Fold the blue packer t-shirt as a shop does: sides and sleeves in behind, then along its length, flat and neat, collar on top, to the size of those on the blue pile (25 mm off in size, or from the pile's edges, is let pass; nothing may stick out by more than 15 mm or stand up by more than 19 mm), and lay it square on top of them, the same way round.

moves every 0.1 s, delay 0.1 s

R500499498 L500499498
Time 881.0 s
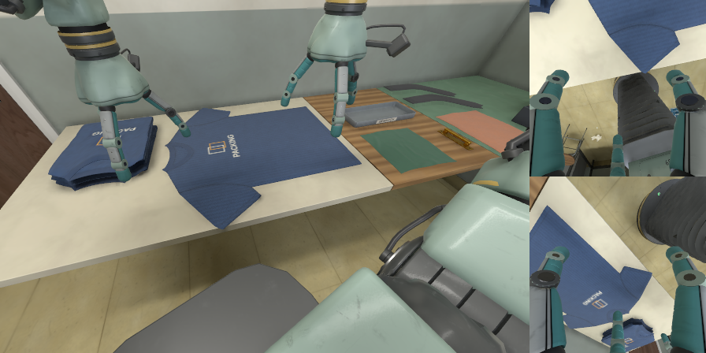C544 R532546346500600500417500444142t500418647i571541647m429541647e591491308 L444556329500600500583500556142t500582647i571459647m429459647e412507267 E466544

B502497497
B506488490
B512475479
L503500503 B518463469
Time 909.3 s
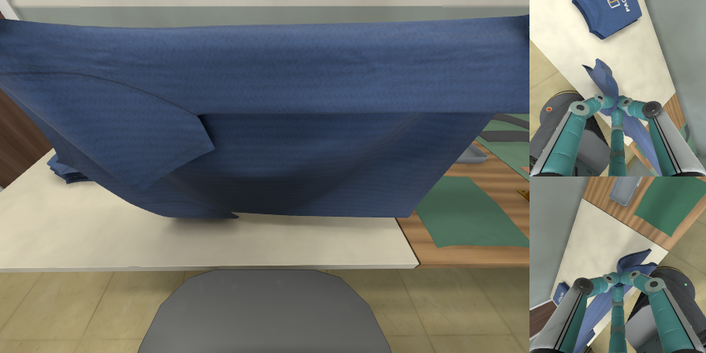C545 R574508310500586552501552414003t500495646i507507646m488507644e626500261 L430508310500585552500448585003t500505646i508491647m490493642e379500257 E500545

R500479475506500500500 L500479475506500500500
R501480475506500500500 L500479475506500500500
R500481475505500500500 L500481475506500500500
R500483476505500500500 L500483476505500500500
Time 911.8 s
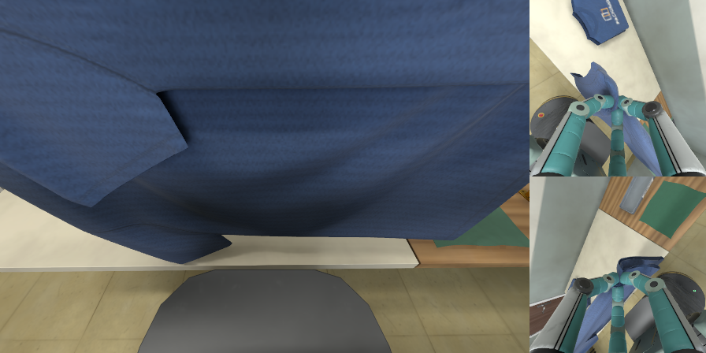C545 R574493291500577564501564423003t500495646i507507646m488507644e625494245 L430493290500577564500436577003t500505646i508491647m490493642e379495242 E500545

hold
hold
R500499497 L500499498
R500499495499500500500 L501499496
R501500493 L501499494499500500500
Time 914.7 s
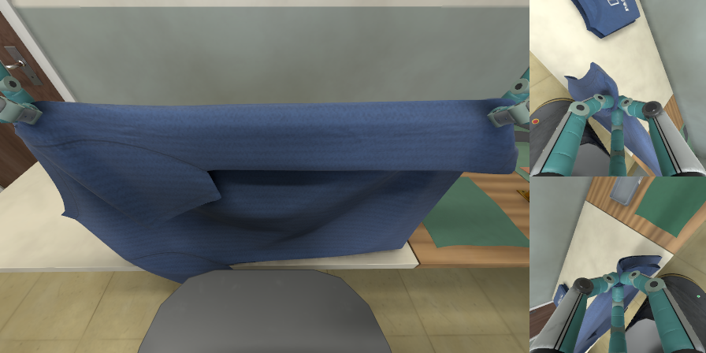C545 R574529306500579561500561421003t500495646i507507646m488507644e635514259 L431529306500579562500438579003t500505646i508491647m490493642e370514259 E500545

R500517521 L500517521
R500517520 L500517520500500500500
R500516519 L500516519499500500500
R501516518499500500500 L499516519
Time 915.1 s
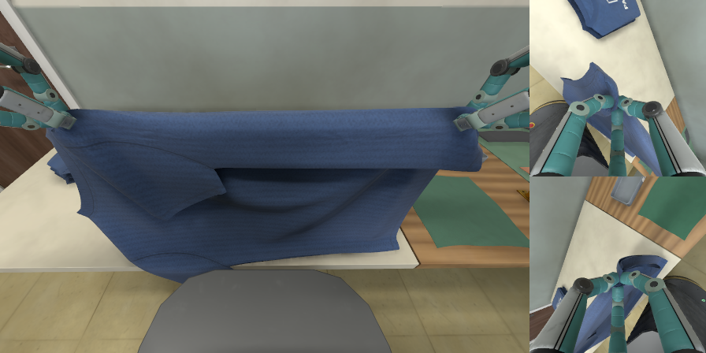C545 R574536315500579561500561421003t500495646i507507646m488507644e636519264 L431536315500579561500439579003t500505646i508491647m490493642e370519263 E500545

R501516519 L499517519499500500500
R501516519 L500517519
R500517519499500500500 L500516518499500500500
R500517519 L500516519
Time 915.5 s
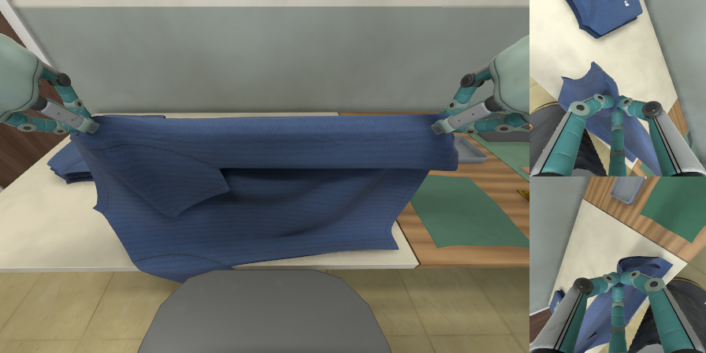C545 R574542322500580560500560420003t500495646i507507646m488507644e636522267 L431542322500580560500440580003t500505646i508491647m490493642e370522267 E500545

R500516519499500500500 L500516519499500500500
R500515519 L500516519499500500500
R500515519499500500500 L500515519499500500500
R500516519 L500515519499500500500
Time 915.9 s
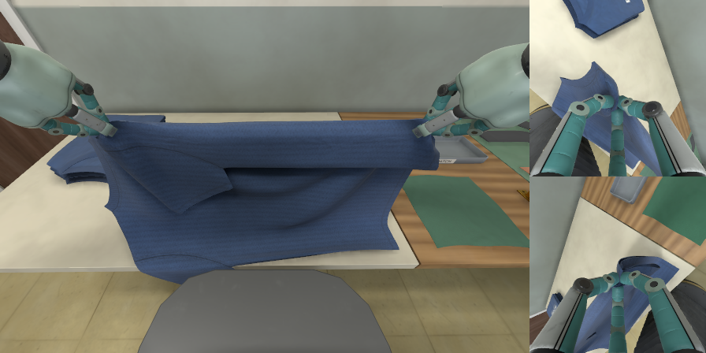C545 R574549329500581559500559419003t500495646i507507646m488507644e635525271 L431548329500581559500441581003t500505646i508491647m490493642e370525270 E500545

R500516519499500500500 L500516519
R500515519499500500500 L500516519499500500500
R500515519 L500515519
R500514518499500500500 L500514518499500500500
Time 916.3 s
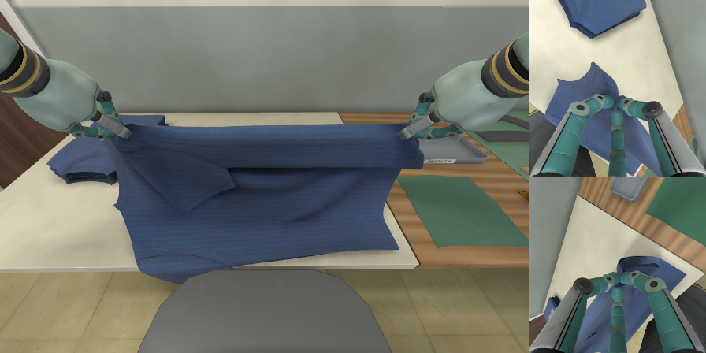C545 R574554335500582557500557418003t500495646i507507646m488507644e635527273 L431554335500582558500442582003t500505646i508491647m490493642e371528273 E500545

R501513517 L500513517
R501511514 L500511514
R501509512500500500500 L500509512500500500500
R500506508 L500506508
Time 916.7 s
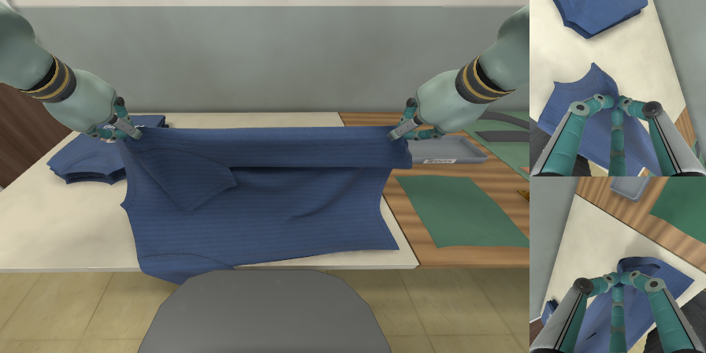C545 R574559342500583556500556417003t500495646i507507646m488507644e634530277 L431559342500582557500443582003t500505646i508491647m490493642e372531276 E500545

R500504506 L499504506499500500500
R500502503
L500500501
hold
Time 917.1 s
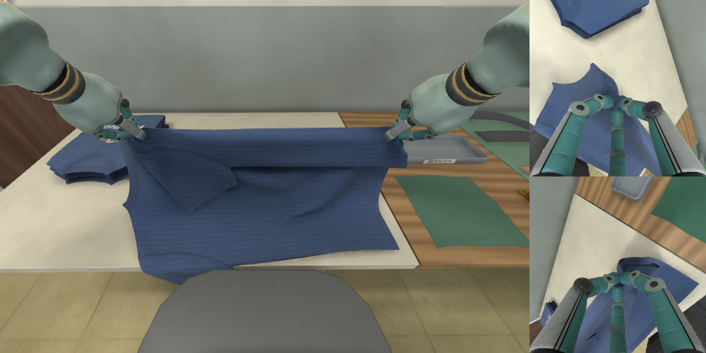C545 R574561344500583556500556417003t500495646i507507646m488507644e633531278 L431561344500583556500444583003t500505646i508491647m490493642e372531277 E500545

hold
hold
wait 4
R500500501499500500500 L500500501
R500502504 L500502503
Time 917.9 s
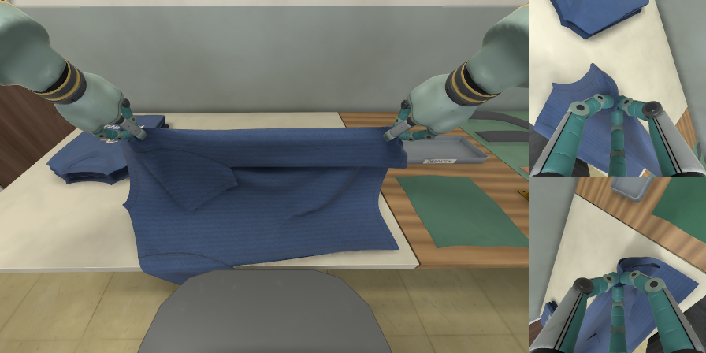C545 R574561344500583556500556417003t500495646i507507646m488507644e633531278 L431561344500583556500444583003t500505646i508491647m490493642e372531278 E500545

R500505507 L500505507
R500507509 L500507509
R500508512 L500509512
R501510515499501500500 L500510515499500500500
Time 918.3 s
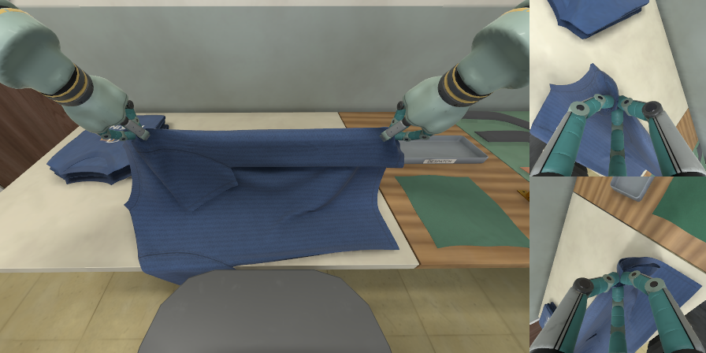C545 R574563347500583555500555417003t500495646i507507646m488507644e633532279 L431563347500583556500444583003t500505646i508491647m490493642e373532279 E500545

R501511518 L500512518
R501514520498500500500 L500513520499500500500
R500515522 L501516522499500500500
R500517524499500500500 L500517524e509505514
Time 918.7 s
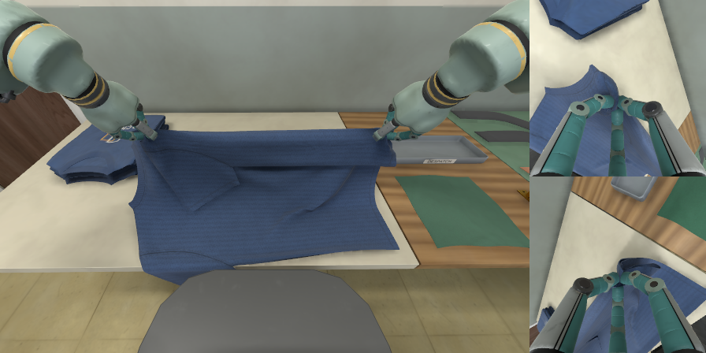C545 R574568354500584554500554416003t500495646i507507646m488507644e631534283 L431568354500584554500446584003t500505646i508491647m490493642e374534282 E500545

R501517525499500500500 L501518525499500500500
R501518526 L500517525499500499500
R501518526499500500500 L500518525498500499500
R500518525499500500500 L500518526
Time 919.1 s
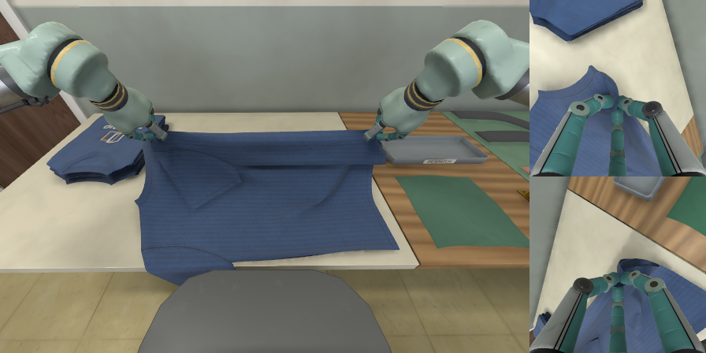C545 R574575363500585552500552415003t500495646i507507646m488507644e628537287 L431575363500585553500447585003t500505646i508491647m490493642e377536287 E500545

R500518525498500501500 L500518526499500500500
R500518526 L500518526499500500500
R500518526499500500500 L500518525
R500518526 L500518525
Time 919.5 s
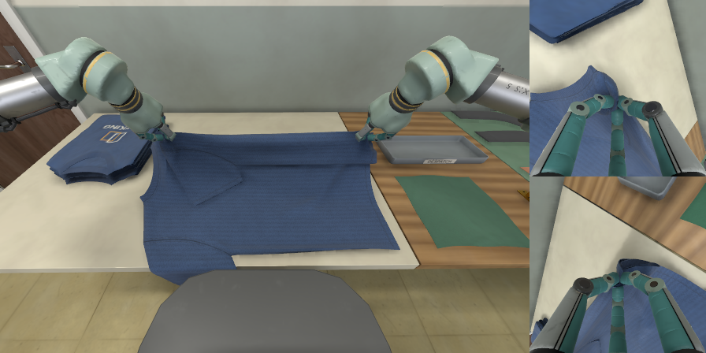C545 R574582372499587550500550413003t500495646i507507646m488507644e625540293 L431582372501586551500449586003t500505646i508491647m490493642e381540292 E500545

R500518526 L500519526
R500519526 L500519526
R500519526 L500519526
R500519526 L500519526
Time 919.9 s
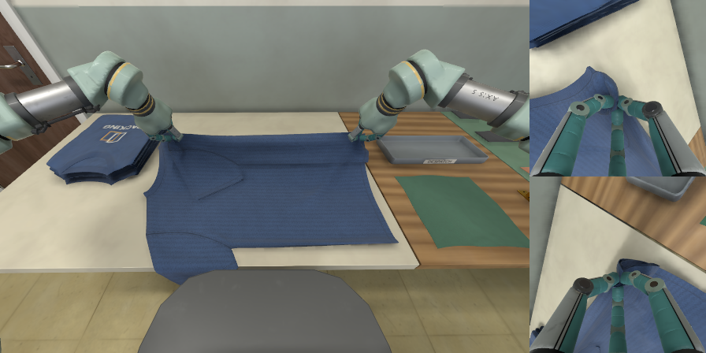C545 R574589382500587550500550413003t500495646i507507646m488507644e620544298 L431589382501586550500450586003t500505646i508491647m490493642e385544297 E500545

R501519526 L500520526
R501519526 L500520526
R501519526502501500500 L500519526
R500519526 L500518526502500500500
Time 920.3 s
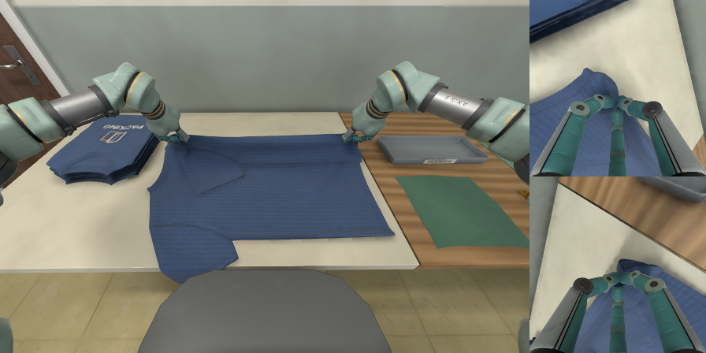C545 R574597392500587550500550413003t500495646i507507646m488507644e615549303 L431597392501586551500449586003t500505646i508491647m490493642e391548302 E500545

R500518526 L500517526
R500517526501500500500 L500517526
R500515526502500500500 L500515526502500500500
R500514526503500500500 L500514526503500501500
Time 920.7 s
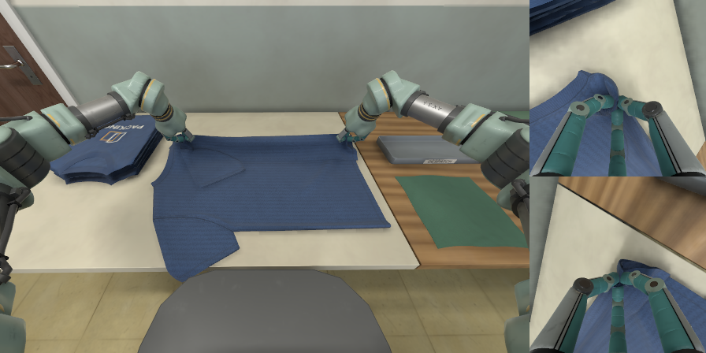C545 R574603402500586551499551414003t500495646i507507646m488507644e608553308 L431604402501586552500448586003t500505646i508491647m490493642e397553307 E500545

R500513526504500500500 L500513525504499501500
R500512525505500500500 L500512525505499500500
R500512524505500500500 L500512524505500500500
R500510523504500500500 L500510523504500500500
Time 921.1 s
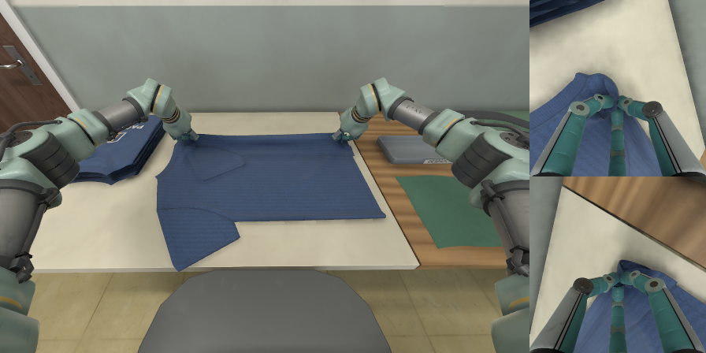C545 R574609411500584555499555416003t500495646i507507646m488507644e601557312 L431609411500583555499445583003t500505646i508491647m490493642e405557312 E500545

R500508520504500500500 L501509520504500500500
R500506518 L500507518
R500505514503500499500 L500505515503500500500
R500504512503500500500 L500503512503500500500
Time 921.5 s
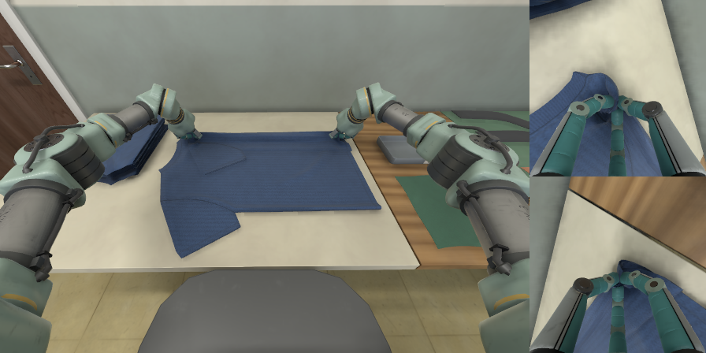C545 R574612419500582558499558418003t500495646i507507646m488507644e593561316 L431612419500581558499442581003t500505646i508491647m490493642e412561315 E500545

R500503509 L500502508
R500502506502500500500 L500501505
L500500502
R500499499 L500499500501500500500
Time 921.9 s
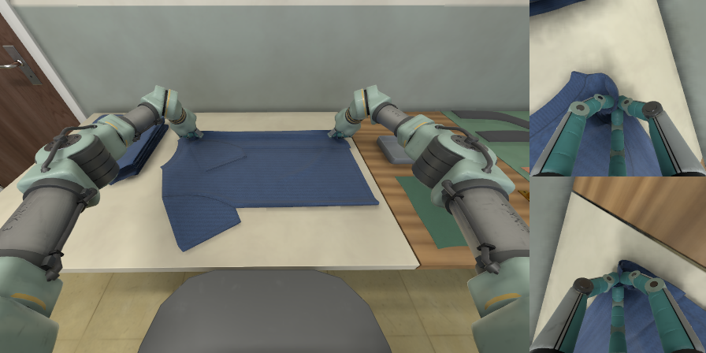C545 R574614423500580560500560420003t500495646i507507646m488507644e587563318 L431614423500580560499440580003t500505646i508491647m490493642e419562318 E500545

hold
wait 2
R500498498
hold
L501498497
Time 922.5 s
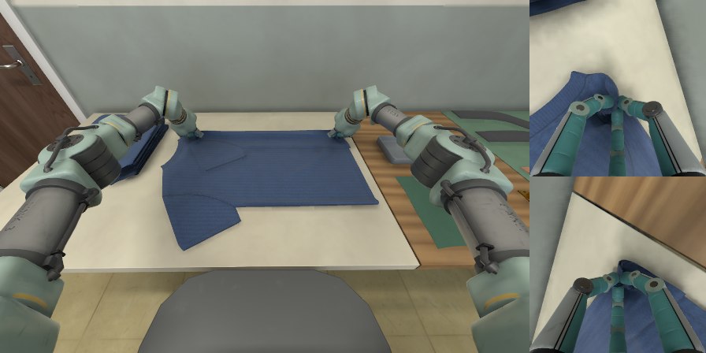C545 R574614423500580560500560420003t500495646i507507646m488507644e587563318 L431614423500580561499439580003t500505646i508491647m490493642e419563318 E500545

hold
hold
L500498497
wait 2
Rt500524484i472481475m524486482 L501498498t500476483i472520475
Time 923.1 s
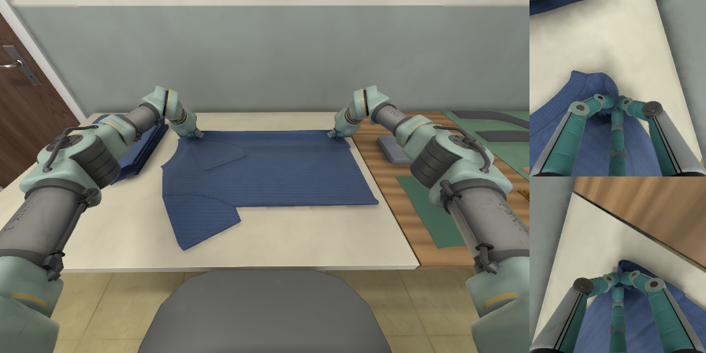C545 R574614423500580560500560420003t500495646i507507646m488507644e587563318 L431614423500580561499439580003t500505646i508491647m490493642e418563317 E500545

R499497498t500513490i482486484m516490489 L502497498t500487490i481515484m512507492
R498496498t500492498i502498496m500500499 Lt500508498i501503496m497499501
Rt500479500i517507500m488507502 L502496498500500501500t500522501i516495500m486492505
R499496498t500477501i520509501m485510503 Lt500523501i519492501m483490505
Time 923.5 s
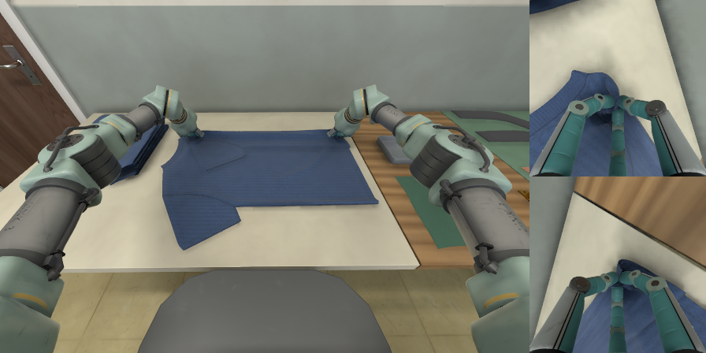C545 R574613424500580560500560420007t500490645i509506644m487506643e587562318 L432614423500580560499440580006t500509645i509493645m489494642e419562318 E500545

R499496498t500480501i519510502m485509503 L502496498t500520501i519491502m484490504
R499496498t500492501i508505501m493504502 L501496498t500508500i509496501m493496501
R499496498i502501500 Lt500502500i502499500m498499500
R499496498m501500500 L500496498
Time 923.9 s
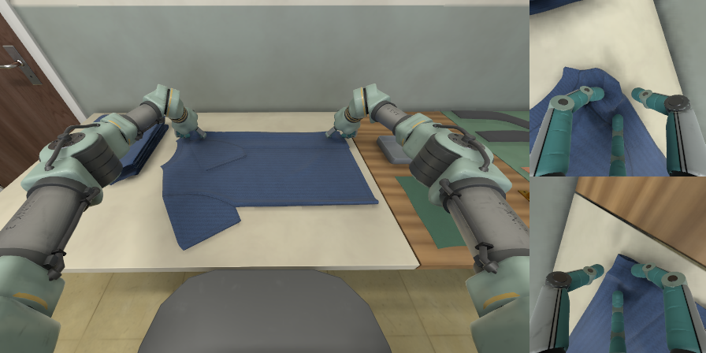C545 R574613424500580560500560420046t500469647i527516646m473516647e586562318 L432613424500580560500440580046t500531646i527485647m473484646e420562318 E500545

R499496498 L500495498
R499496498 L500495498
R500496498 L500495498
R500495498 L500496498m501500500
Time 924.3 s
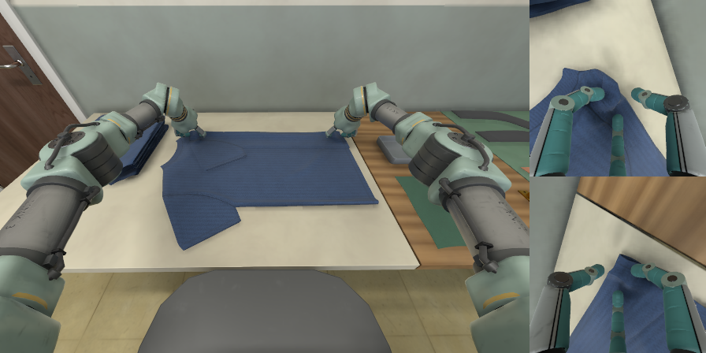C545 R574612424500580560500560420045t500469647i527515646m474516647e586562318 L432612424500580560500440580045t500531646i526485646m473484646e420561318 E500545

R500494498 L500495498
R500491497 L500491498
R500487496 L500486497
R500480495499500499500 L500479496499500500500
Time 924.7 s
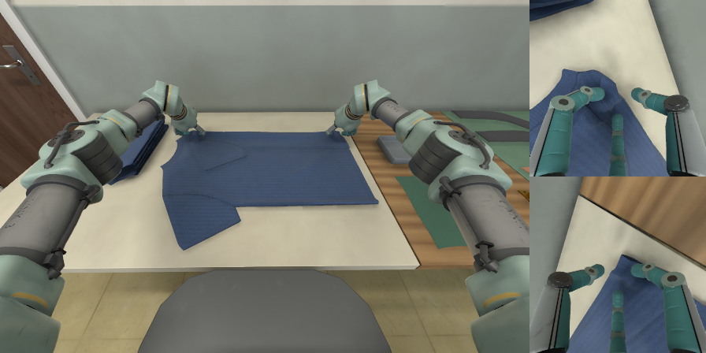C545 R574610424500580560500560420045t500470647i527515646m474516647e586561318 L432610424500580560500440580045t500531646i526485646m474484646e420561318 E500545

R499475495 L500475494498500500500
R499472493498500500500 L501472493497500500500
R499474491497500500500 L501474490496500500500
R500475488495500500500 L501475488496500500500
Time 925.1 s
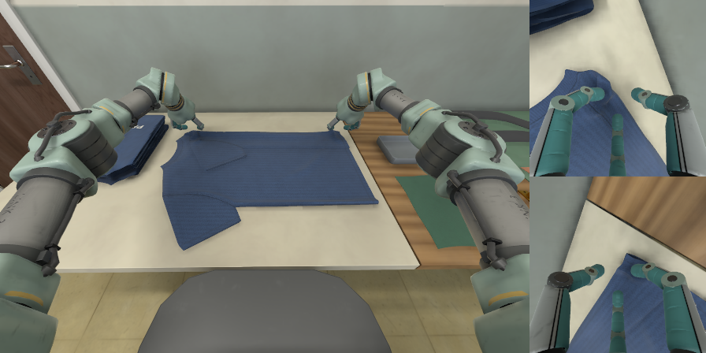C545 R574602423500581558500558419045t500470647i527515646m474516647e587556318 L432602423500581558500442581045t500531646i526485646m474485646e420556318 E500545

R500477485494500500500 L502477484495500500500
R500478481494500500500 L503478481495500500500
R500480477495500500500 L504480477494500500500
R500482474495500500500 L504482475494500500500
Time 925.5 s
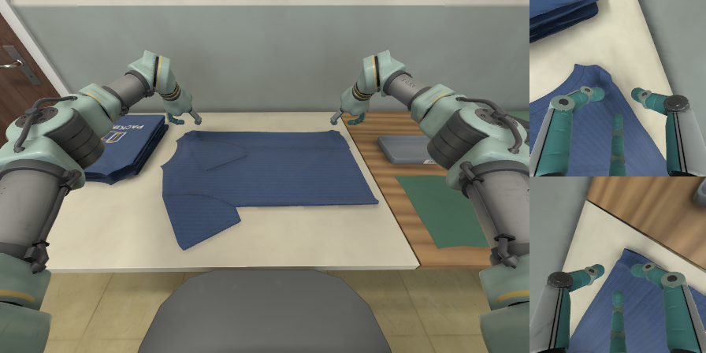C545 R574595418500585553500553415045t500470647i527515646m474516647e589550318 L433594418500584554500446584045t500531646i526485646m474485646e417550317 E500545

R500484473495500500500 L504485474495500500500
R500489476495500500500 L504489476496500500500
R500492481 L503493481497500500500
R500496489498500500500 L501496488
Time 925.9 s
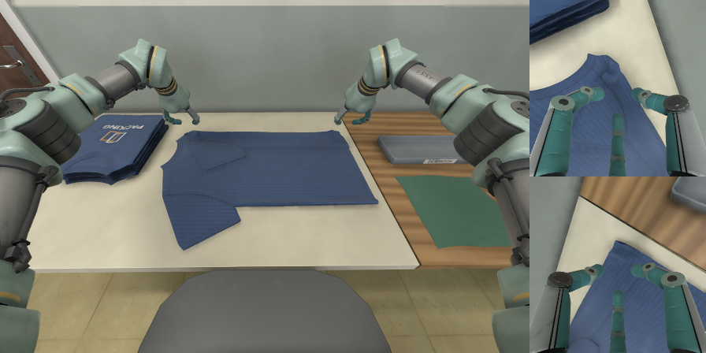C545 R574590410500588548500548412045t500470647i527515646m474516647e596545315 L434590410500587549500451587045t500531646i526485646m474485646e411545315 E500545

L501498494
R500499498
hold
hold
hold
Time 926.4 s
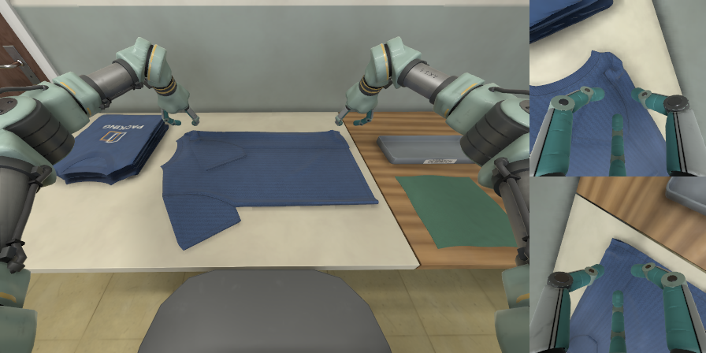C545 R574590408500588547500547412045t500470647i527515646m474516647e597545314 L435590408500588547500453588045t500531646i526485646m474485646e409544314 E500545

R500498498
L500498499
R500497498
hold
L500498499
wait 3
